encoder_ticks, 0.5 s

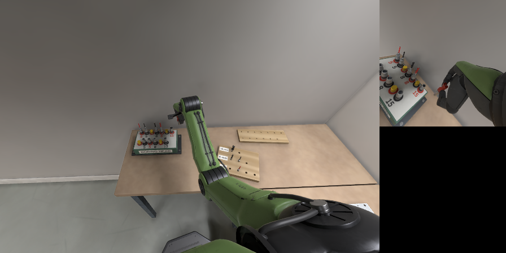R joints 32 -3 88 -78 -4, 652 -130 200, 8 0 -100, 99 7 8, 2, tips 17 34 107, 19 57 108, 6 45 63, -10 43 56. Torso joints 823. Base. Head -17 49. Camera 125 -23 755, 63 -20 -75, -30 -96 0
2409,2018,3049,1156,2005,2,17,34,107,19,57,108,6,45,63,-10,43,56,823,0,0,2048,1852,2602

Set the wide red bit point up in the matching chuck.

2455,1976,2959,1199,1959,0,18,38,104,19,53,106,6,45,63,-10,43,57,823,0,0,2048,1854,2602
